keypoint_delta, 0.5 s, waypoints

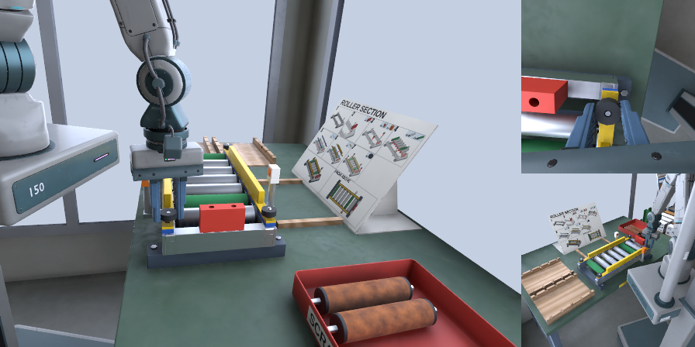R -139 272 505, 1 100 0, -90 1 -44, 29. Base. Camera 367, 3 34 94, 100 -9 0

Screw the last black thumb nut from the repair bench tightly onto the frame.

R501500500486500451514500549 B500500500
